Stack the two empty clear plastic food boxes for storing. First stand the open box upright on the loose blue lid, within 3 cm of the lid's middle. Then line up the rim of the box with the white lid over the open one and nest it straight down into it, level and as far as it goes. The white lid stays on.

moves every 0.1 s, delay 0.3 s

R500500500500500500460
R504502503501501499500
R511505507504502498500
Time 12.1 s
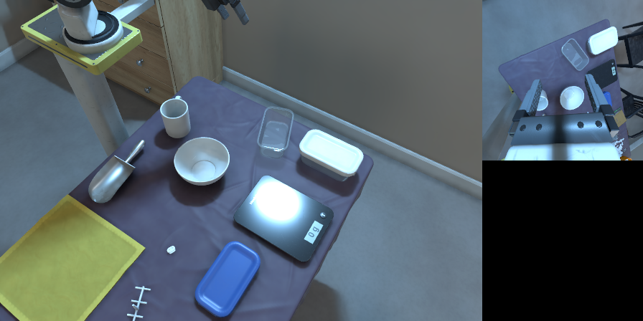C555 R492630444547588502562469428068

R520509512506504497500
R527513515508506496500
R530516517509507495500
R532519516508508494500
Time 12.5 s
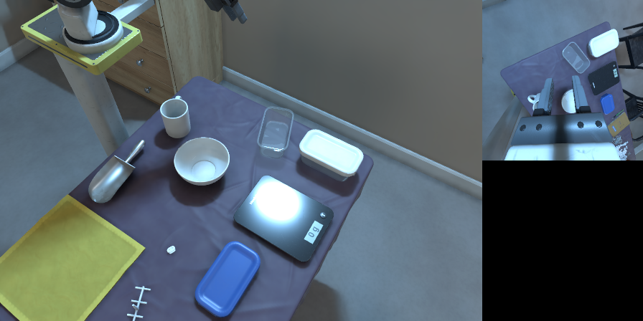C555 R495632446549587504560471425028

R533522514507510493500
R534526511507512492500
R535532509506514492500
R533538505504515491500
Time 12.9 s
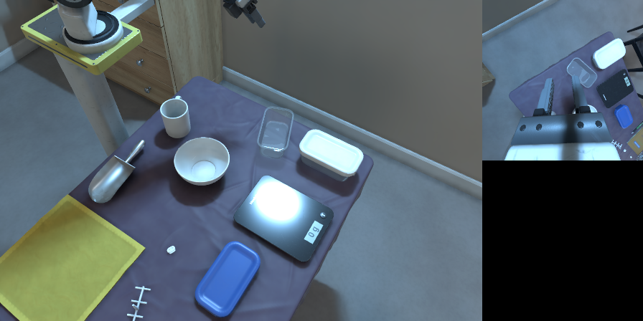C555 R508639452556583509549476416028

R529541501502516491500
R523543495499517492500
R516544491497517492500
R509544488495517492500
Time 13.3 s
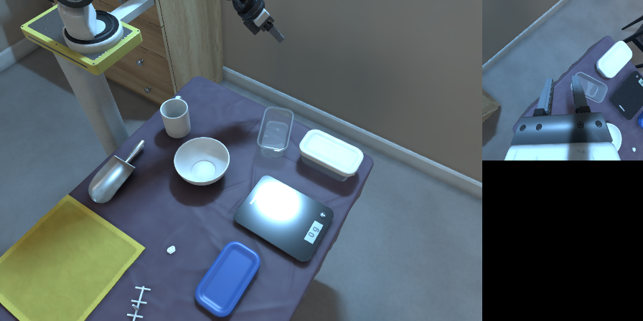C555 R523653455566575502528478407028

R503543485493516493500
R498541483492515494500
R494537483491513495500
R492529485492511496500
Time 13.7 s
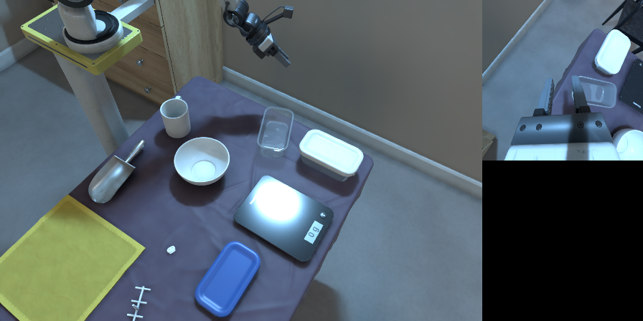C555 R529672451573566481501471404028

R492519489494508497500
R495511494497504498500
R498505497
hold
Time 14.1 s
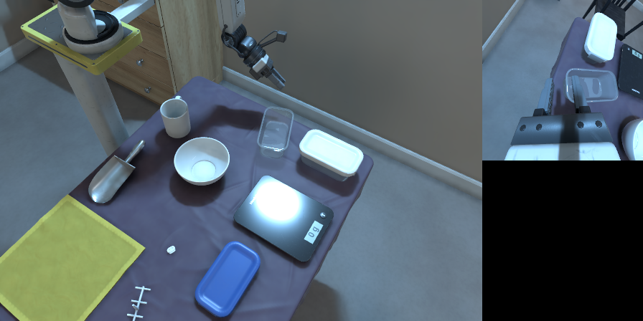C555 R526687444571557459481460410028

hold
hold
R501506497
R503513494
R505520490
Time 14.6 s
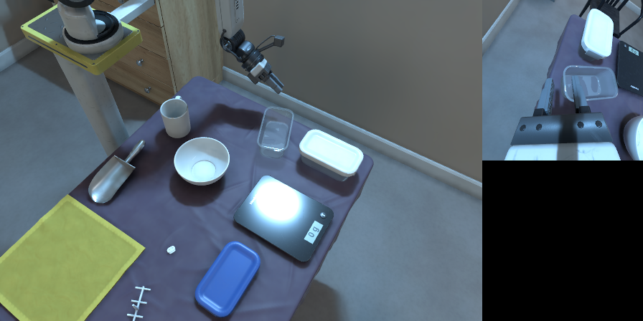C555 R525688443571556458479460411028

R506523488
R505522488
R504519490
R504514493
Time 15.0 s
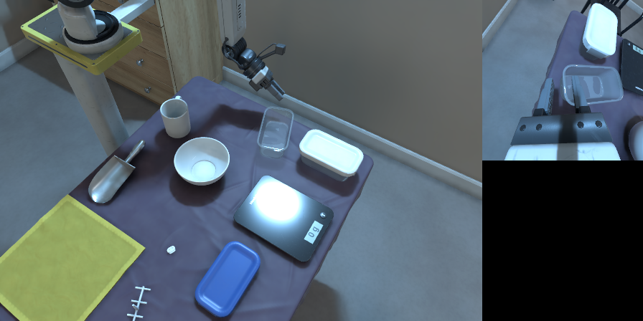C555 R527694440571556458480460411028

R503510495
hold
R500502499
hold
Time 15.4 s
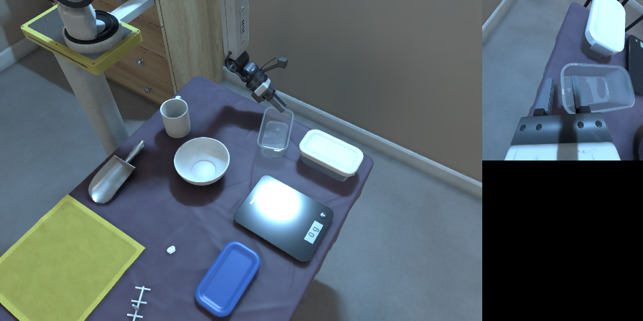C555 R529702436571556458480460411028

hold
hold
R500500500500500500472
hold
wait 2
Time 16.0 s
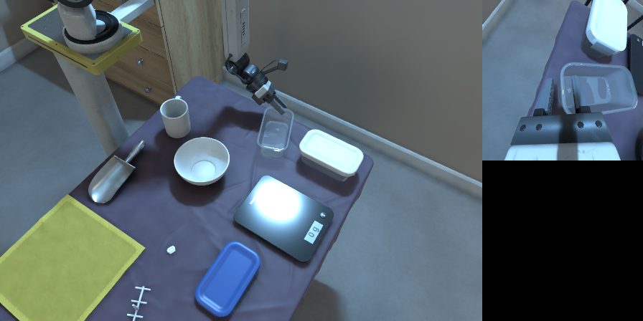C555 R529702436571556458480460411028

R500495500
R500487499
R497480490499501500500
R493478475
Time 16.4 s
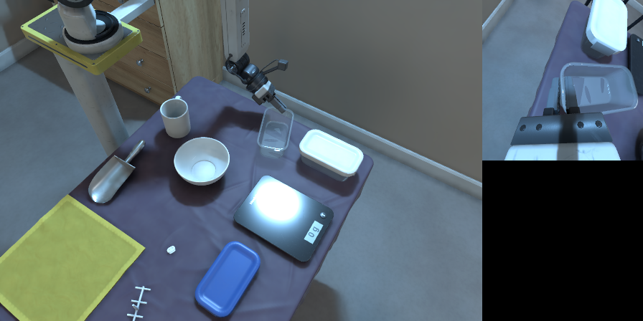C555 R529702436571556458480460411008

R490480461500502500500
R488484453501504500500
R487487449501505500500
R487489447500506500500
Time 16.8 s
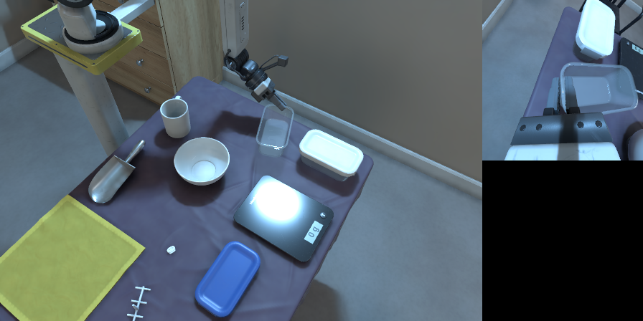C555 R527694429571556457479459411008

R487492447500506500500
R487493447500506499500
R486494447501506499500
R486494447501506500500
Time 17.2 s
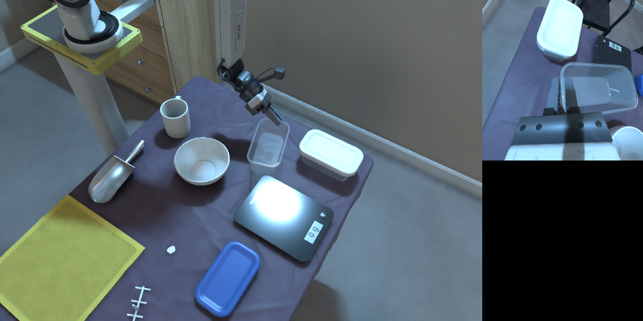C555 R522689410568557454473461412008

R486495447501505500500
R486497447500505500500
R486498447500506499500
R486498447500506499500
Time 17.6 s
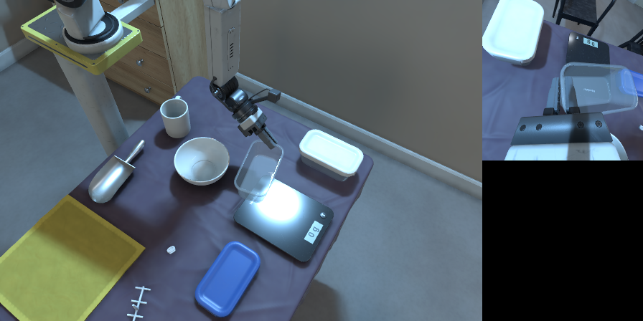C555 R516686385564557448465462414008

R486499447501506500500
R486499447501506500500
R486501447501506500500
R486503448500505500500
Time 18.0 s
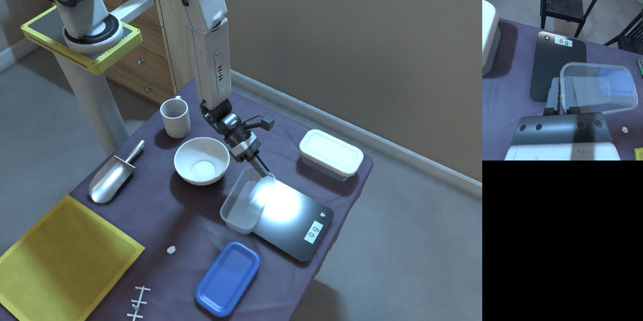C555 R511686365561557444458463417008

R487505450500504500500
R488507454500504500500
R490509463
R494510476500501500500
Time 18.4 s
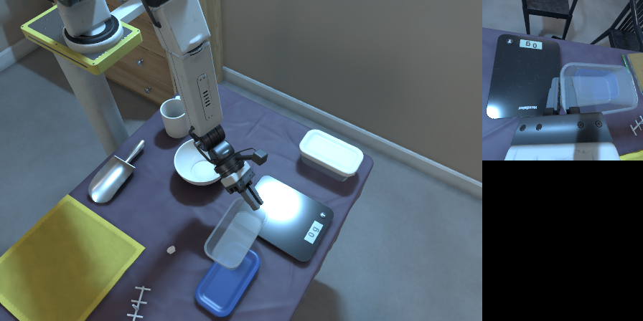C555 R505686343556557441452464420008

R497509488
hold
hold
R500500500
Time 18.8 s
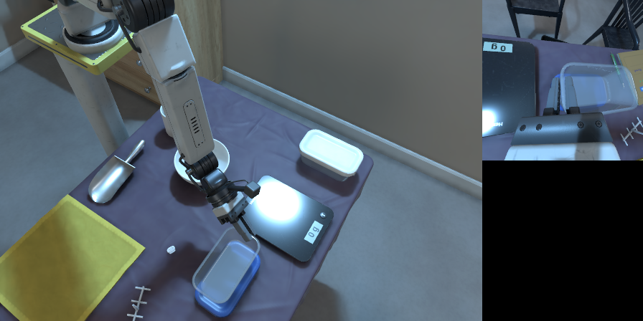C555 R501690327554558439449465421008

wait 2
R500504500
R500509500
R500511500
R500510500
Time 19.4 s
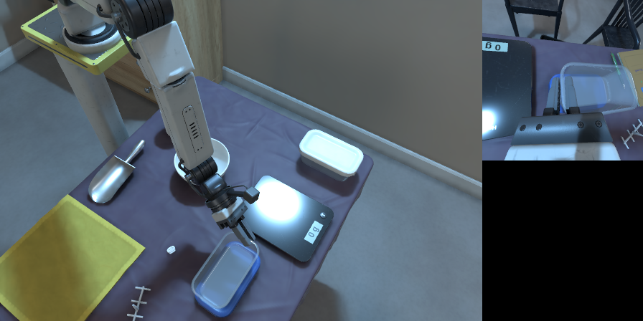C555 R501691326554558439449465422008

R500509501
R501507501
hold
hold
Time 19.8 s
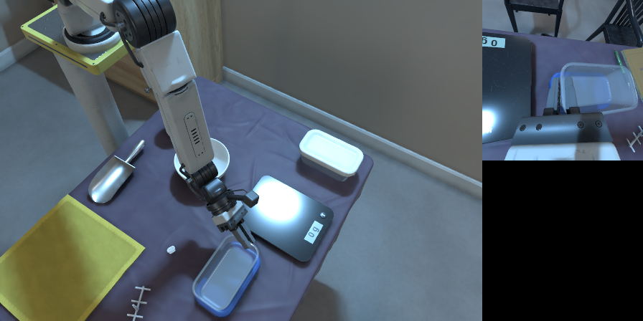C555 R501696326554558439449465422008

R499501500
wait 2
R500501500500500501530
hold
R500501500
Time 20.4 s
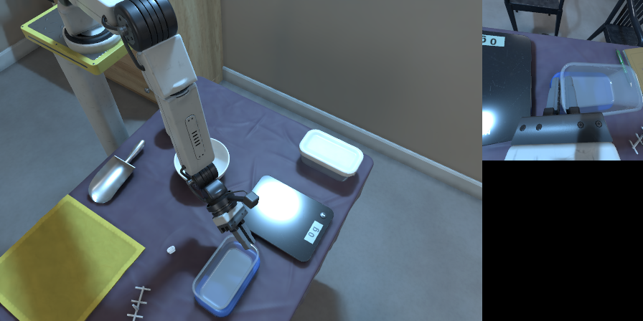C555 R501697326555557439449465422008

hold
R500496502
R499488506
R501480512499498500500
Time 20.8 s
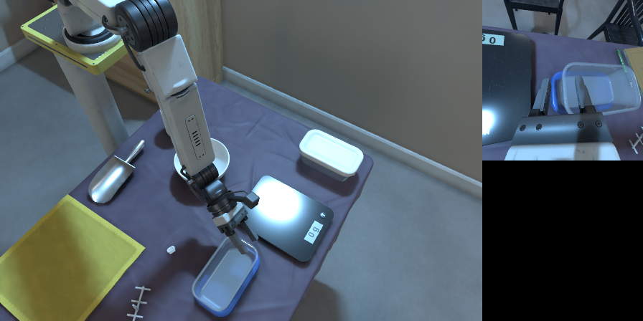C555 R501697326554558439449464422038

R504476519496495499500
R508478522493491498500
R512485521490488498500
R513491518489486498500
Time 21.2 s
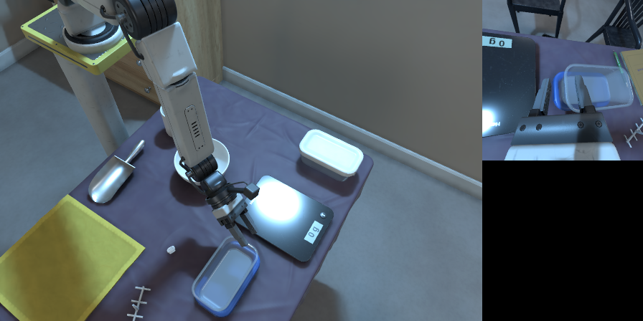C555 R501691330555557439451464421038

R513495516489485498500
R512496515488485498500
R513496515488485498500
R513497515488485498500
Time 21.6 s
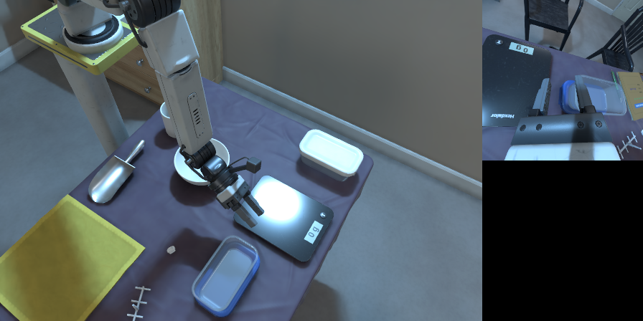C555 R507685339569545444466452419038

R513497515489485498500
R513497515489485498500
R513498516489485498500
R513499516488485498500
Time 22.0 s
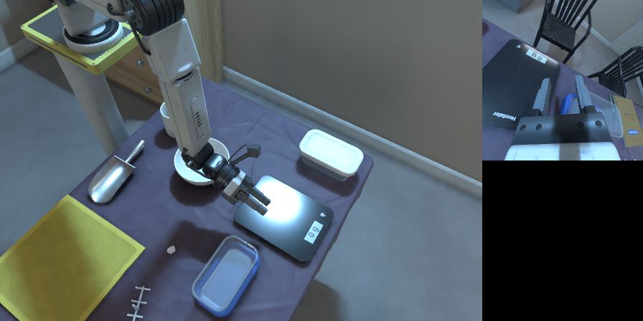C555 R511684345580535452480440422038

R513499516488485498500
R513499515488485498500
R513500515489485498500
R513501515489485498500
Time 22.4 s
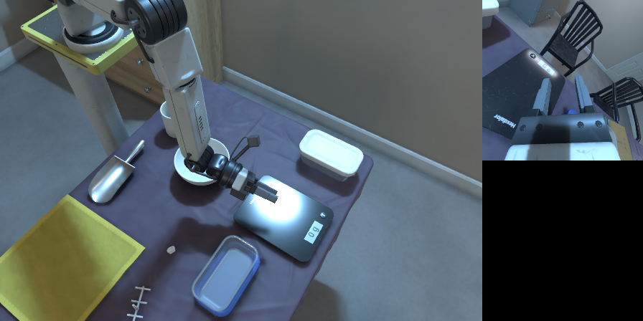C555 R517683351590526465494428431038

R512501516489485498500
R512500516488485498500
R513501516488485498500
R513501515488485498500
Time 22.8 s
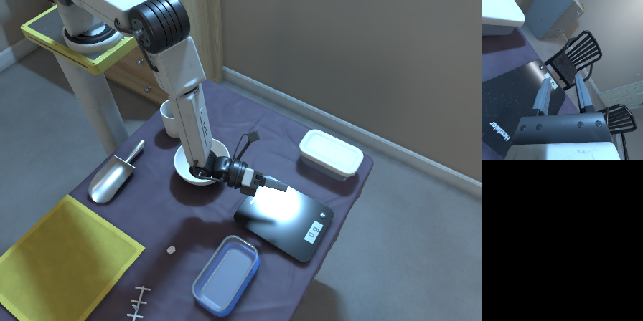C555 R522683358597519482506418444038

R512502515489485498500
R512502515489486498500
R512503515489486499500
R512504515488485499500
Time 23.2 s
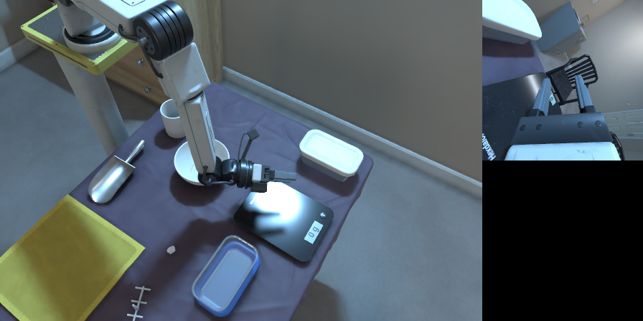C555 R528683365599514501514409461038

R512504515488485498500
R512504515489485498500
R512505515489485498500
R513506515489486498500
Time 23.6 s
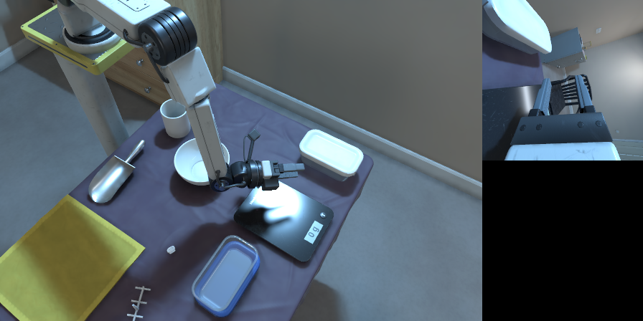C555 R533685371597514520518404480038

R514508515490487499500
R514509514492489499500
R513509511495493499500
R509508508497497499500
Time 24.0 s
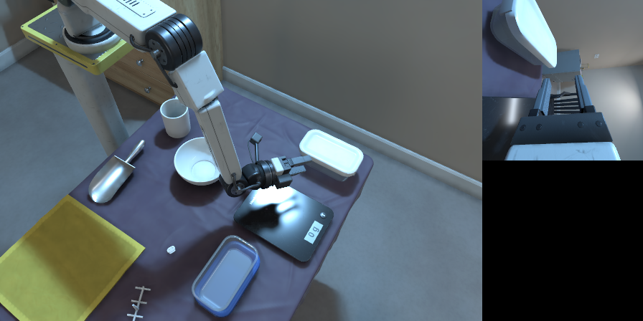C555 R538687378591516537517401500038

hold
R501501500
hold
hold
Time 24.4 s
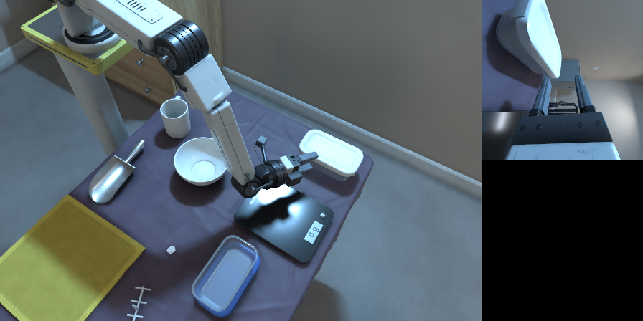C555 R543691382588517544515401508038

R501507501
R504515502
R510521505
R515521507
R517516509
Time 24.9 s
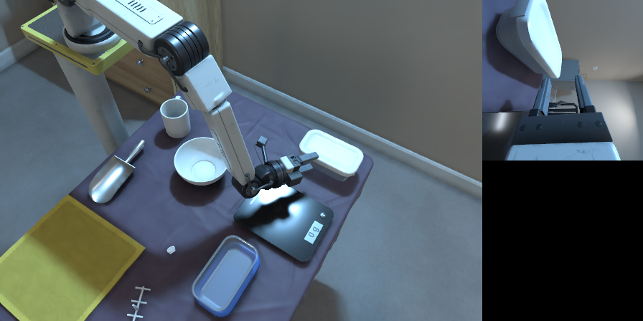C555 R543692382588517544515401508038

R517509509
R515504507
R511502505
hold
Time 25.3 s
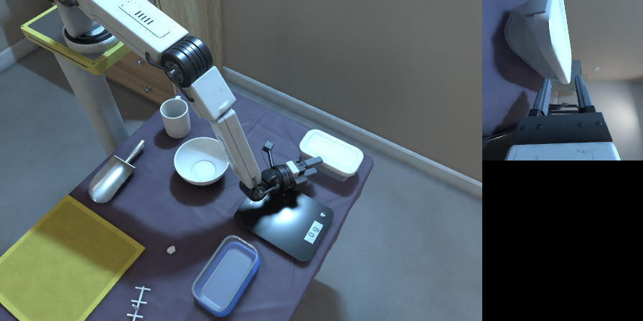C555 R548700384588517544515401508038

hold
R500500500
hold
hold
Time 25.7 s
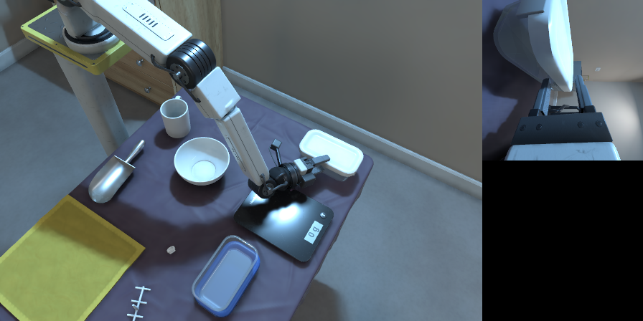C555 R553701387588517544515401508038

R500500500500500500462
hold
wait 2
R500500500
hold
